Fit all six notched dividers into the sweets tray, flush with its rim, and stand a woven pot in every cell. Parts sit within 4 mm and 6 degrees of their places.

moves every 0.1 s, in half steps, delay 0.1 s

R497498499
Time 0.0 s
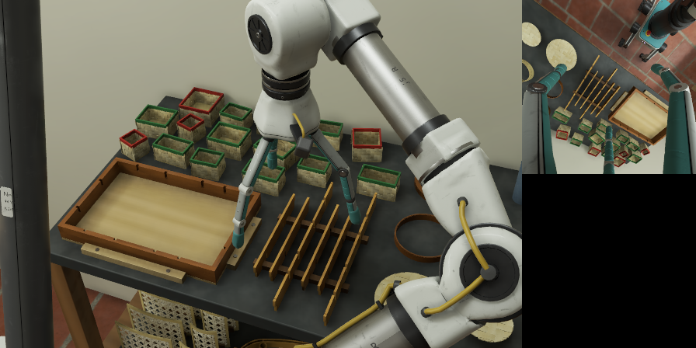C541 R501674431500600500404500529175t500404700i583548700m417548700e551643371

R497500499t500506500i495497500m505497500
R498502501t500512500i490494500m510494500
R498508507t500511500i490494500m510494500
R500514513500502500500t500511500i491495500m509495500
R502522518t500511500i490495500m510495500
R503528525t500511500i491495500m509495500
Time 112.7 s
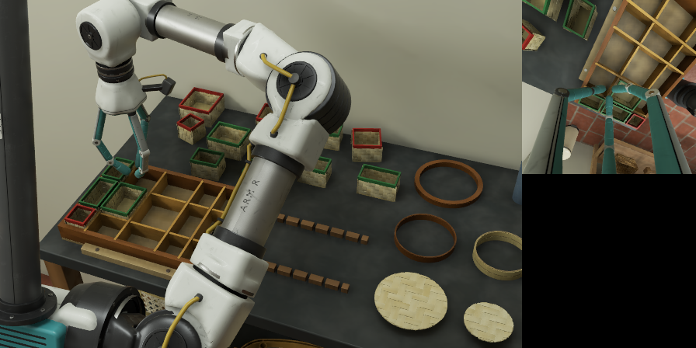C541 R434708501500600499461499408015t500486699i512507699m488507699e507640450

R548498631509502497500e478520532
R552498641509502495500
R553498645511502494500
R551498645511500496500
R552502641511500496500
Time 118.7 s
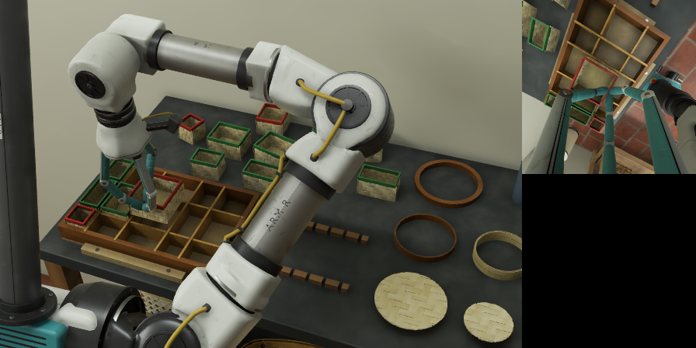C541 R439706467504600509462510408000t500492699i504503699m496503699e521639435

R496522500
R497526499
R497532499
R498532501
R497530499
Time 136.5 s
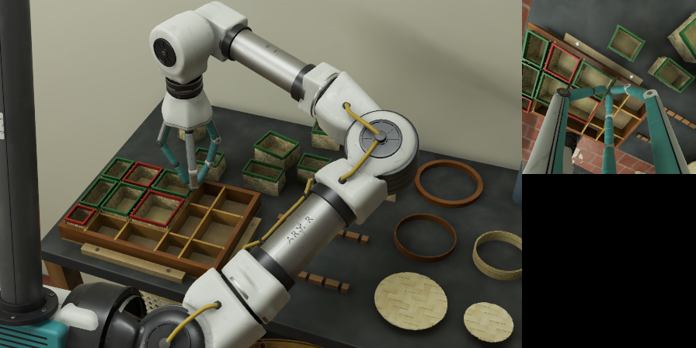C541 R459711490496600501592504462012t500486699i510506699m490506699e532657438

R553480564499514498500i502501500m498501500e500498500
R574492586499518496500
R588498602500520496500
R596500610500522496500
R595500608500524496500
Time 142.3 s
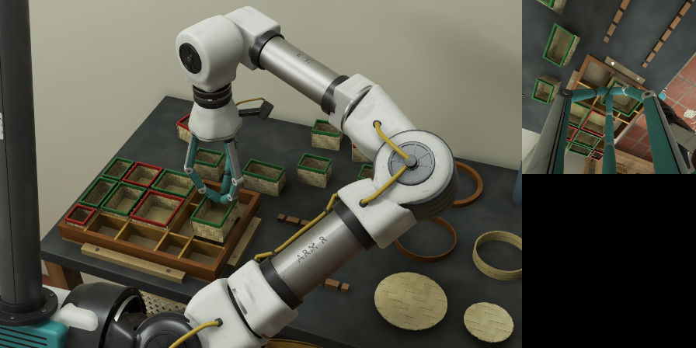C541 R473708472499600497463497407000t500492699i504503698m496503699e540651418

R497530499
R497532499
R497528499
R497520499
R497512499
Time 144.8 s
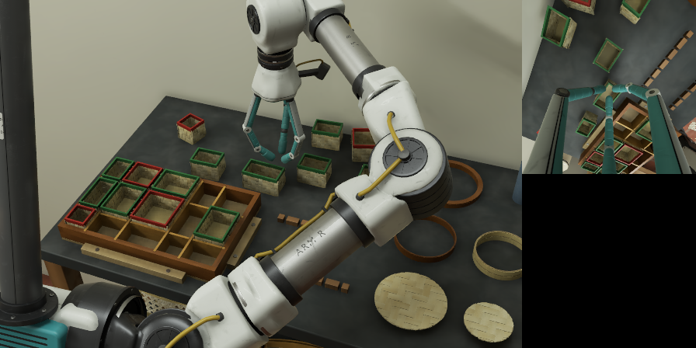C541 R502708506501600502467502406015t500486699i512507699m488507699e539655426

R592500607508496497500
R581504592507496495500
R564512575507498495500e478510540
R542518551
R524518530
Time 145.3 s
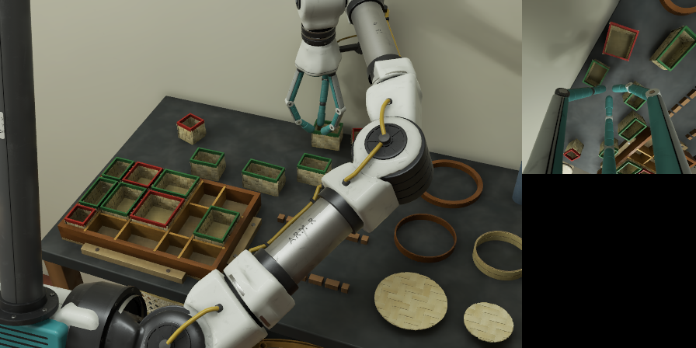C541 R519711525502600505469506405015t500486699i512507699m488507699e535658435

R509512514
hold
R498500501502498499500
hold
hold
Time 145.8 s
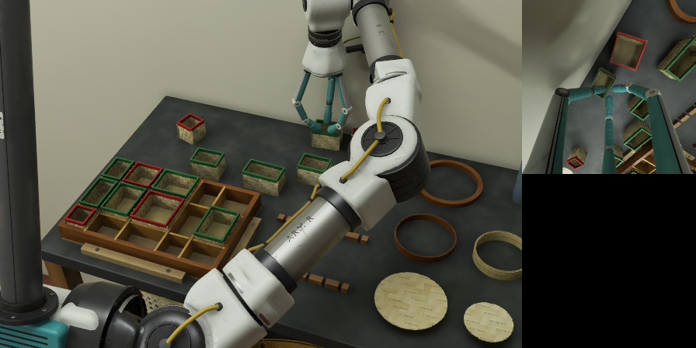C541 R521713527503600507470507405015t500486699i512507699m488507699e535658436

R497510497
R497520497t500502500i498499500m501499500
R497526497t500505500i496498500m503498500
R497524497
Rt500505500i496498500m503498500
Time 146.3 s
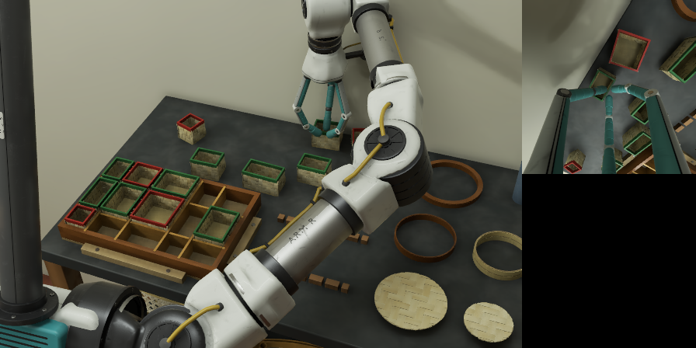C541 R521717527503600507470507405008t500490699i509505699m490506699e536660435

Rt500505500i496498500m503498500
R497500499t500499500i501500500m504498500
Rm504497500
Rt500499499m504497500
Rm504497500
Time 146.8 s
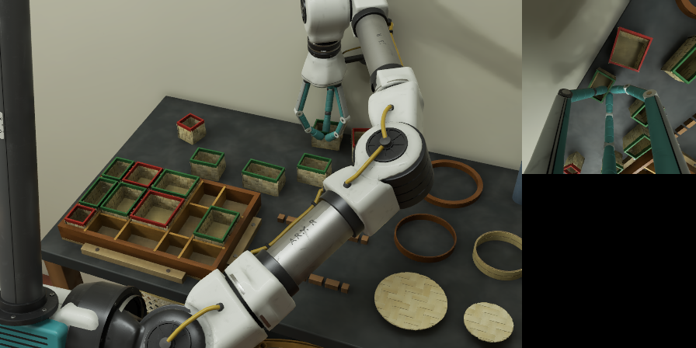C541 R521718527503600507470507405005t500490700i509505699m495504700e536661435

Rt500507498i493496498m505496497
Rt500512496i487492495m510493494
Rt500515494i483490492m514491492
Ri485491493m514490493
Rt500513495m514490493
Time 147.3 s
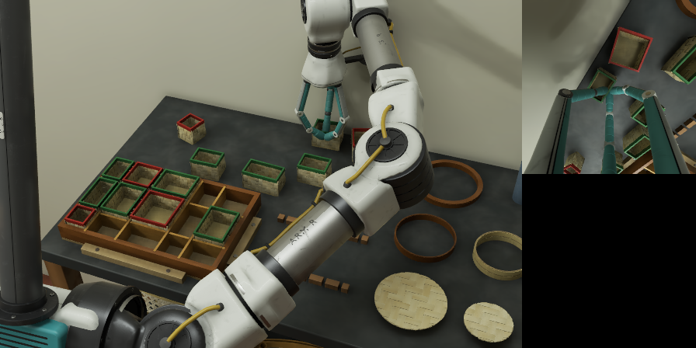C541 R521718527503600507470507405000t500493698i505504698m497503699e536661435

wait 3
R499496496
hold
hold
R497496499
hold
hold
R497484499
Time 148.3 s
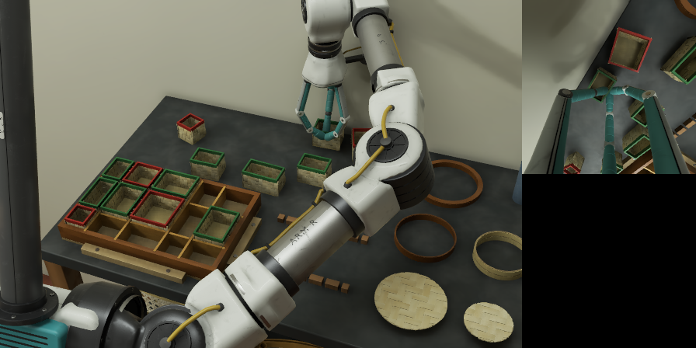C541 R521718527503600507470507405000t500493698i505504698m497503699e536661435

R497468499
R495440498
R492420495500496500500
R479420484499486498500
R463434469499472498500
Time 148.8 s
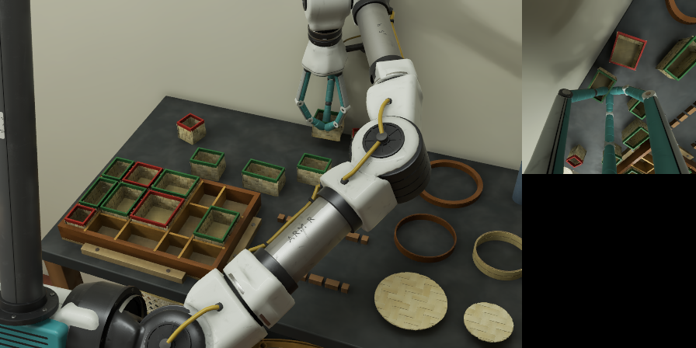C541 R520708527502600507471507404000t500493698i505504698m497503699e534656436

R436460447499450498500
R413480425500430500500t500512496m514489493e524498461
R395492411500414500500e529504457
R385496402498406501500e527508462
R377496398498400501500e522508468
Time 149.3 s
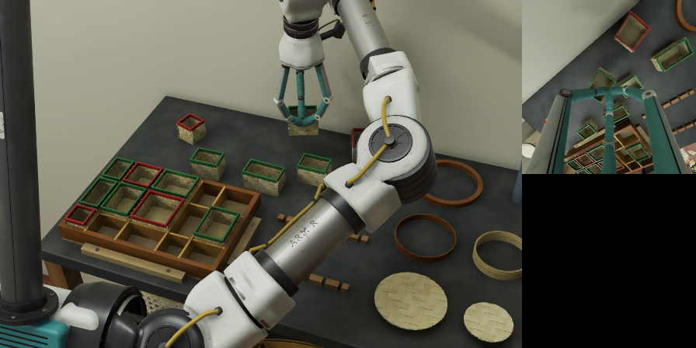C541 R504702514500600508516507402000t500492699i505504698m497503699e538654428

R377498398498400501500
R378498400498400501500
R381498403498404501500
R396504415498416501500
R415510431498432501500e500506506
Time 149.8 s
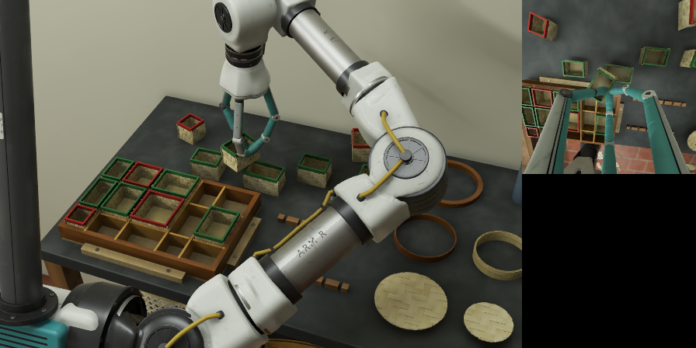C541 R478702492496600506579507438000t500492699i505504698m497503699e539655426

R444516452498454501500
R466520472498474501500
R484514487
R492508496499496503500
R497500499
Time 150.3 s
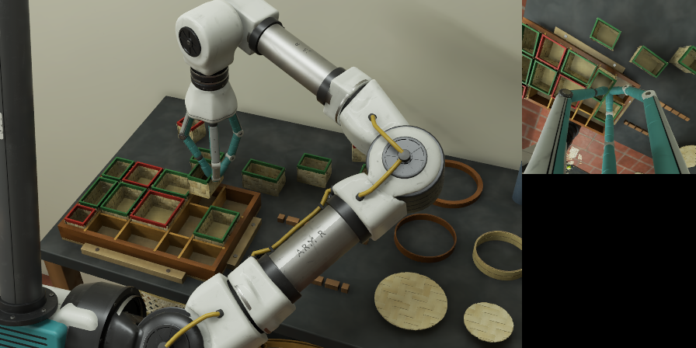C541 R469705484495600504592506462000t500492699i505504698m497503699e539656427

R497498499
hold
R497498499
R497506499499496498500
R497514499499492496500
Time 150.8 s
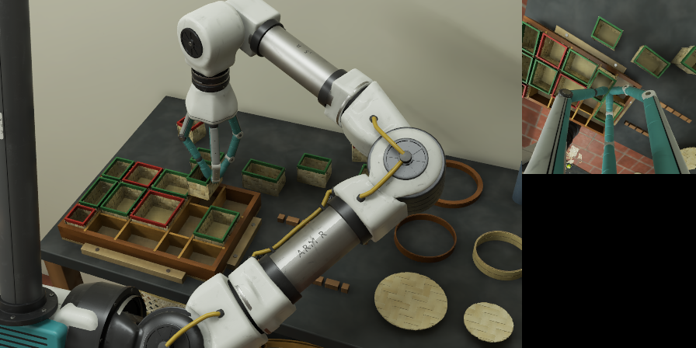C541 R469706484494600503593507463000t500492699i505504698m497503699e539656427

R497522499499492496500
R497524499
R497528499
R497530497m514488492
R497532499
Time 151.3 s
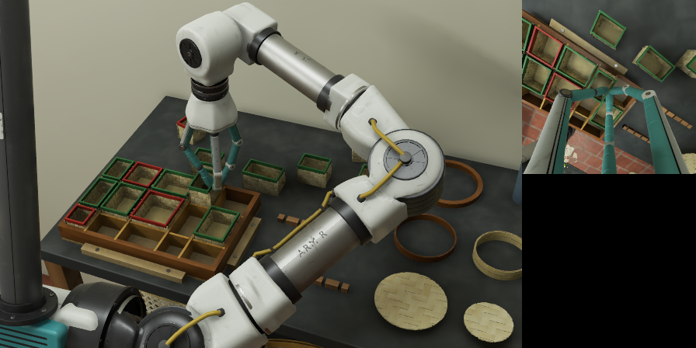C541 R469712484495600502594505466000t500492699i505504698m497503699e540659428

R497528499
R497522499
R497512499
hold
R497500499
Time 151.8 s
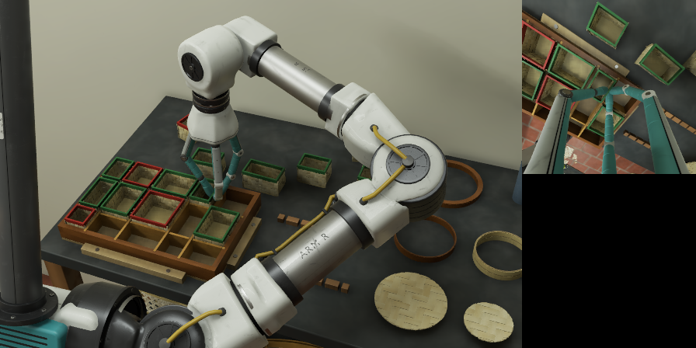C541 R469716484495600502594505466000t500492699i505504698m497503698e540661428

hold
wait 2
Rt500510497i489493495m510491495
R497500499t500503499i496498499m504497499
R497498499t500499500i501500500m499500500
R497494499i501501500m499501500
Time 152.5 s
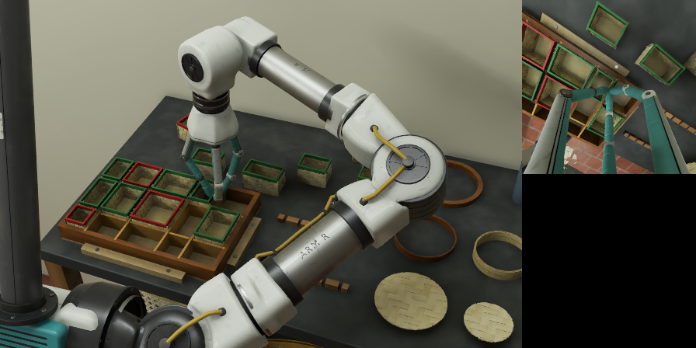C541 R469716484495600503594505466001t500490699i506504699m496503699e540661428

R497484499t500499500i501501500m498501500
R499470498t500498500i502501500m498501500
R507458502500506500500t500497500i503501500m497501500e500486489
R522454509500514500500m497501500e503486484
R551464524500528500500i502501500m496502500e509494478
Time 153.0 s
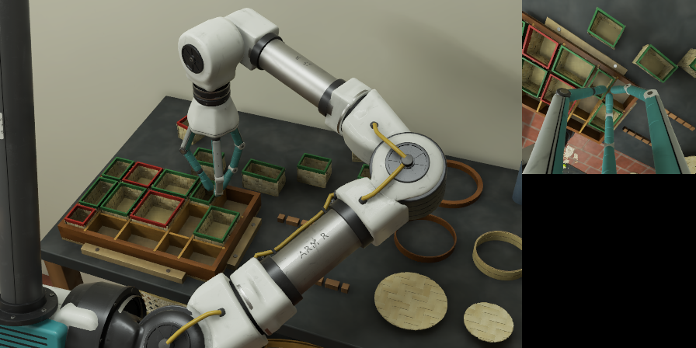C541 R470711485495600503593505463009t500487699i509506699m492505699e540658427

R581480536499544498500i502501500m496502500e518506472
R610492549499558498500e524516468
R630498557499568498500t500499500e522516468
R639498560501574497500
R642498561501576497500
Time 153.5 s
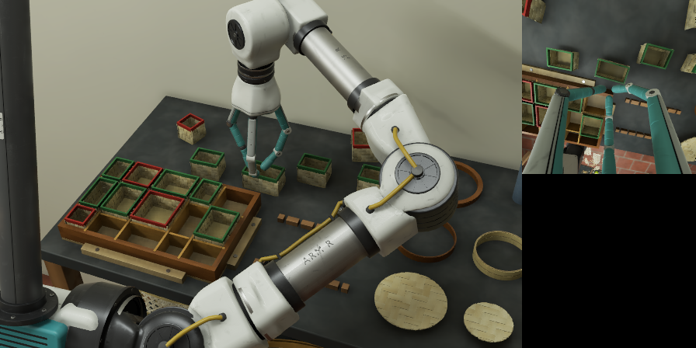C541 R494708495497600503569505428014t500486699i511507699m488507699e544660421

R640496563501576497500i501500501m499500501
R640498563499576498500
R640498563499576496500
R637498560499574496500e488500526
R620504554500566496500e487500528
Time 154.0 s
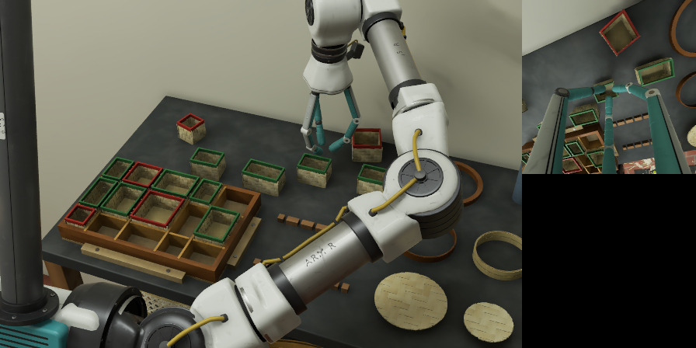C541 R525708509499600503519503402016t500486699i512507700m487507700e544661423

R599510544501554497500e487502528
R569518530501536497500
R541520519501522497500
R515514507
R503506501501504497500
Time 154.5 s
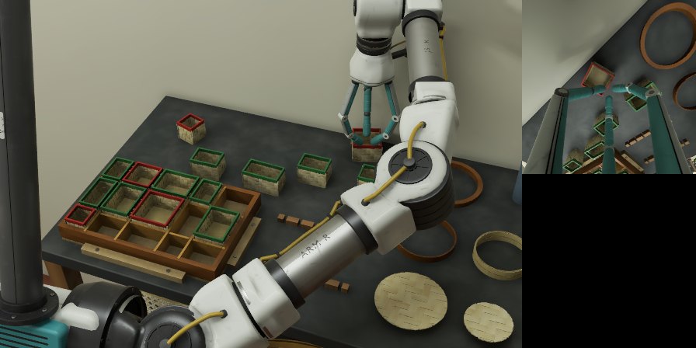C541 R541712516501600503492503400016t500486699i512507700m487507700e542662426

hold
hold
hold
R497510499
R497522499t500503500i497498500m503498500
R497528497t500505500i495497500m505497500
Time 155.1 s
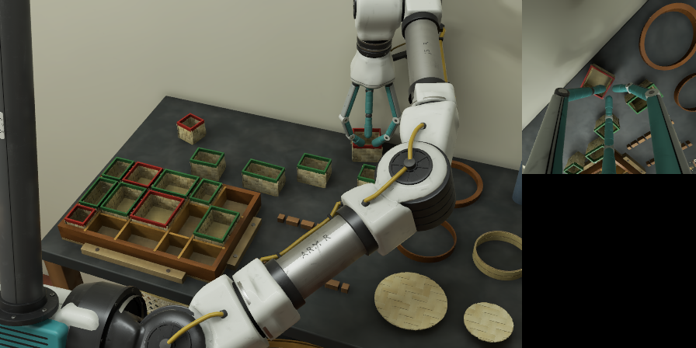C541 R541714516502600503491503400015t500486699i512507700m488507700e543663426

R497524497t500505500i495497500m505497500
R495512498t500505500i495497500m505497500
Rt500499500i495497500m505497500
R497500499t500502499i498498499m502498499
Rt500508497i493495496m507495496
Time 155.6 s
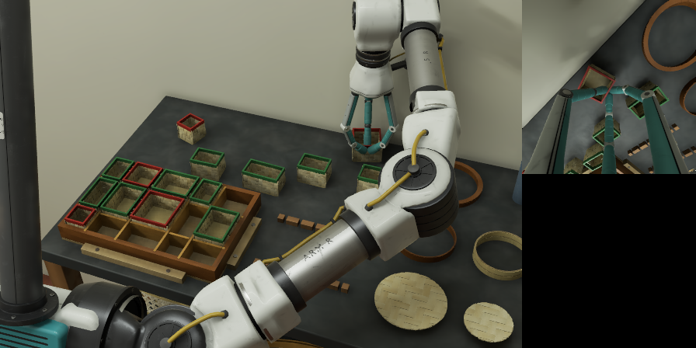C541 R541718516502600503491503400003t500489700i505503700m494504700e543664425

Rt500513495i487492493m514492493
Rt500515495i484490492m517490492
Ri484490492
Rt500513495
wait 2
R497484499
R497466499
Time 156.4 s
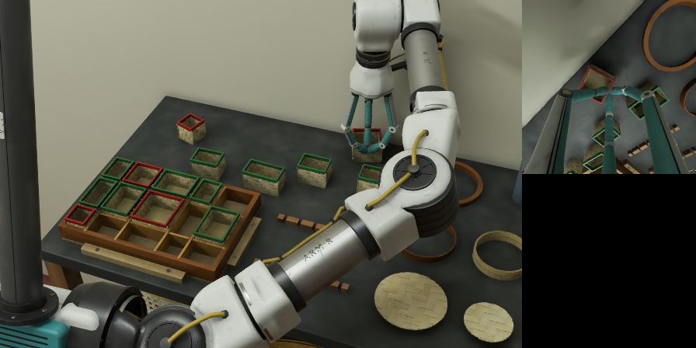C541 R541718516502600503491503400000t500492699i504503699m496503699e543664425

R495438498500498500500
R492418495500496500500
R477420485500488500500
R458436473500476500500
R428462454500456500500
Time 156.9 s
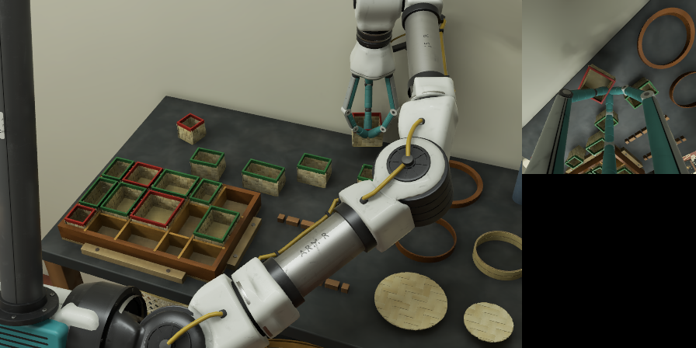C541 R539705514501600503496503400000t500492699i504503699m496503699e541659426

R402482436500440500500e518498461
R382492422500426500500
R370496413500420500500
R365496411498416501500
R363498412498416501500
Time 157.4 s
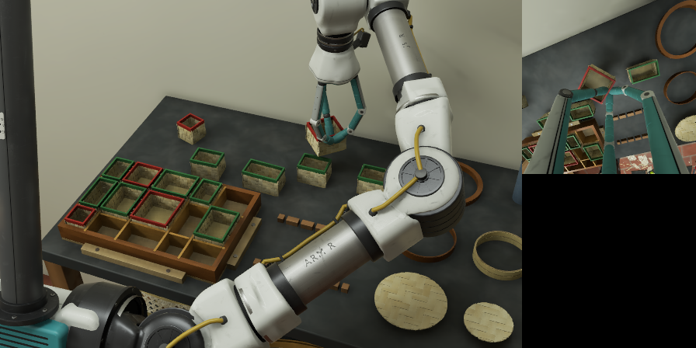C541 R517702500500600504543504410000t500492699i504503699m496503699e545659417

R365498411498416501500e506502487
R368498414499418503500e502498493
R384502423497428503500
R407510438496442501500
R436516460498460501500
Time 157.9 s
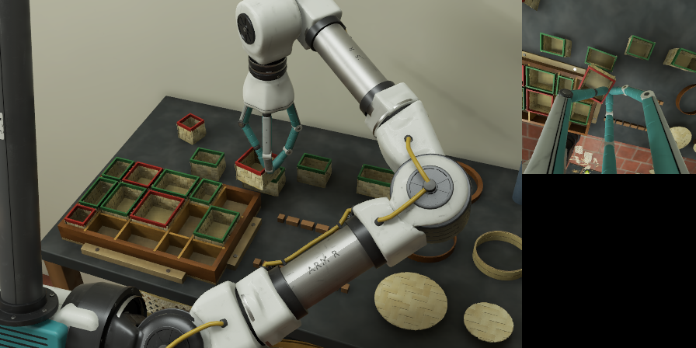C541 R489702482499600503586503449000t500492699i504503699m496503699e545658416

R461520476499478503500
R481514488499490503500
hold
hold
hold
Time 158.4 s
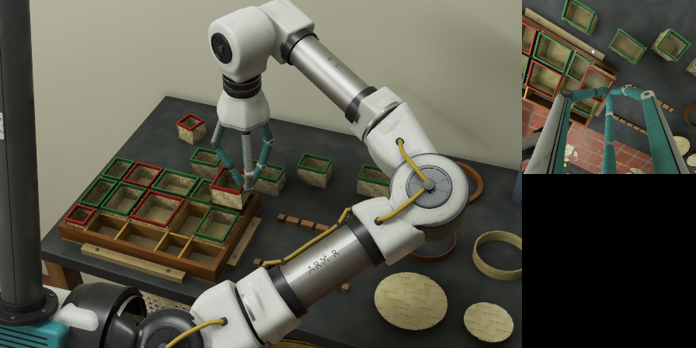C541 R483705478497600502593503462000t500492699i504503699m496503699e545659417

hold
R498506501500502500500
R498514501
R498520501
R497522499
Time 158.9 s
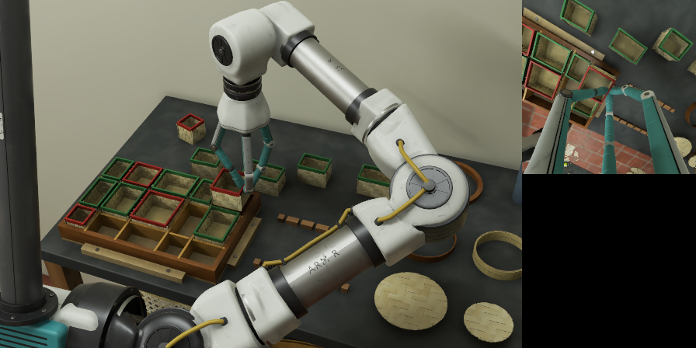C541 R483708478497600502592503461000t500492699i504503699m496503699e545660417

R497526499
R497530499
R497532499
R497530499
R497522499
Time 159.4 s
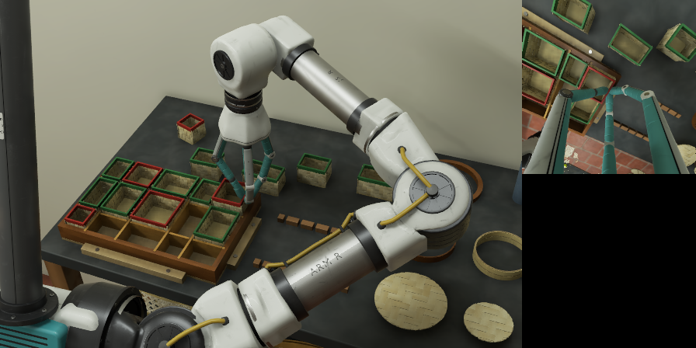C541 R483715478497600502592503461000t500492699i504503699m496503699e547663417

R497512499
hold
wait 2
R497498499t500510496i488492494m512492494
R497500499t500503499i496497498m504497498
R497498499t500499500i501500500m499500500
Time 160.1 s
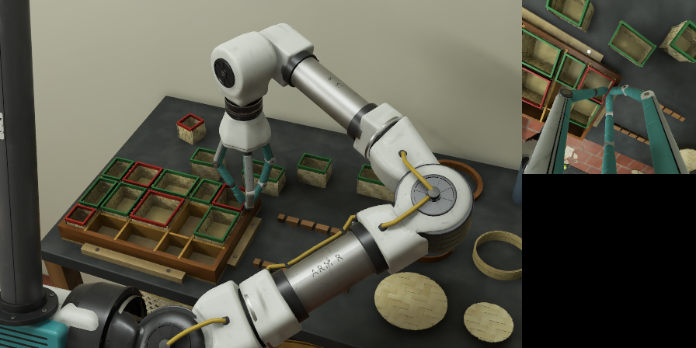C541 R483716478497600502592503461000t500492699i504503699m496503699e547664417

R497496499t500499500i501501500m499501500e502496493
R497486499t500499500i501501500m498501500e499494496
R499474498t500499500i502501500m498501500e496488495
R506460504t500496500i505503500m495503500e497490497
R517454513499500498500t500496500i505502500m495502500
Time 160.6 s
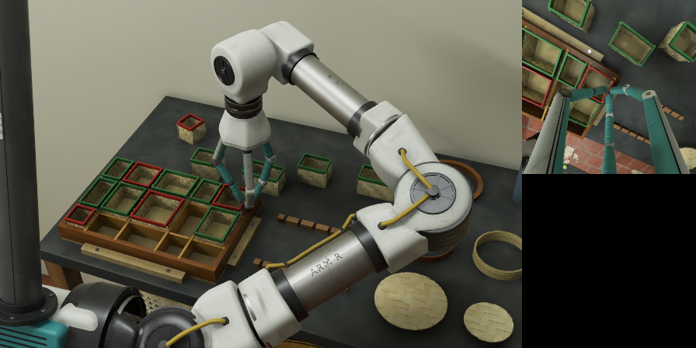C541 R483714478497600502592503461006t500489699i507505699m493505699e546662416

R539462524t500498500
R561476539i502500500
R588492555499500498500m499500500
R608498567
R616498572499500496500
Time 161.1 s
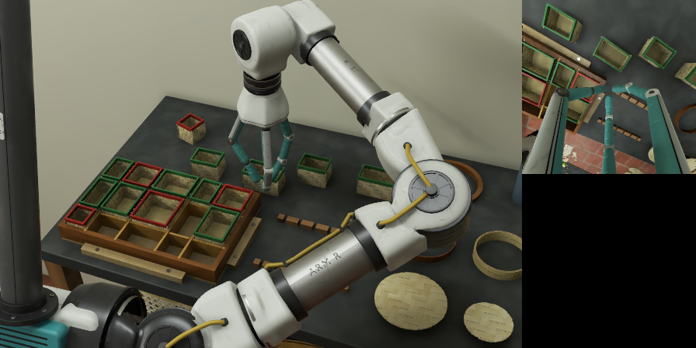C541 R496708486498600501592502461015t500486699i512507699m488507699e547663417

R616498572e495504515
R603506565499500496500
R583512553500500496500
R554518536
R531520521
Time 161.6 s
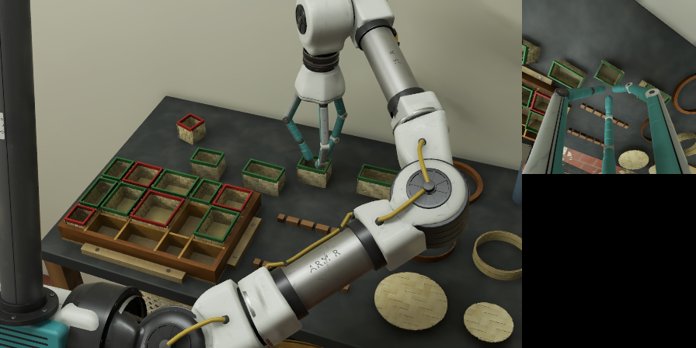C541 R518710500499600500592501461015t500486699i512507699m488507699e546664420

R512514509
hold
hold
hold
R495508498
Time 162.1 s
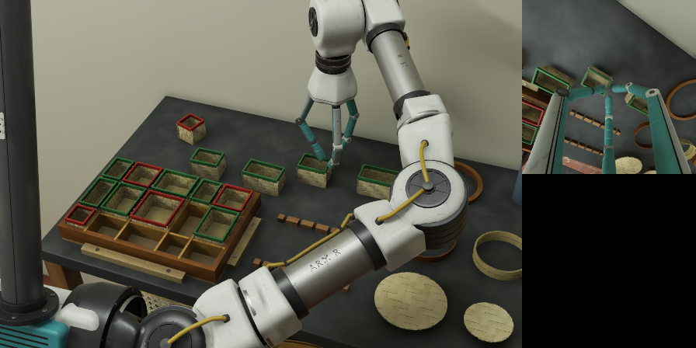C541 R521713502500600500592500462015t500486699i512507699m488507699e546665420

R495520498t500502500i498499500m502499500
R495528498t500504500i496498500m504498500
R497524499t500504500
R497514499t500504500i496498500m504498500
Rt500504500i496498500m504498500
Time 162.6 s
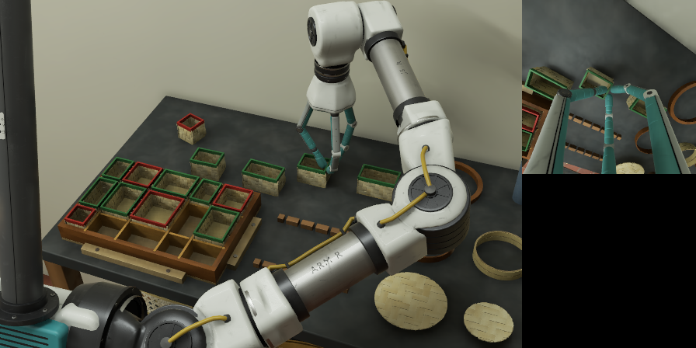C541 R521717502500600500592500462006t500490699i508505699m492505699e547667419

Rt500499500i496497500m504497500
Ri501500500m504497500
Rt500503499i498498499m502498499
Rt500510497i491495496m508495496
Rt500514495i484491493m514491493
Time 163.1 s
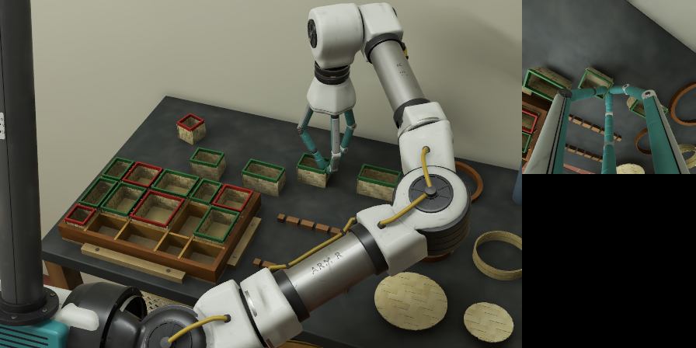C541 R521718502500600500592500462001t500491699i506504699m495504699e547667419

Rt500514495i483489492m517489492
Ri484490492
Rm515490492
hold
hold
R497486497
